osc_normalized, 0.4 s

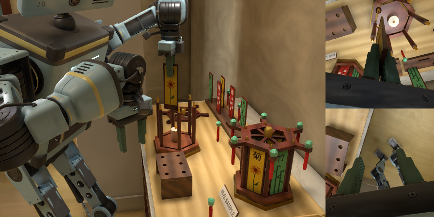R 411 -218 265, 0 0 -100, -48 -88 1, 52. L 398 148 348, -1 0 -100, 5 100 0, 5. Base. Camera 744 -874 683, -32 86 -40, 94 34 -3

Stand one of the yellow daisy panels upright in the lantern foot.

[0.000, 0.000, 0.000, 0.000, 0.000, 0.000, 0.06, -0.002, 0.007, -0.478, -0.003, -0.006, 0.007, 1.00, 0.000, 0.000, 0.000]
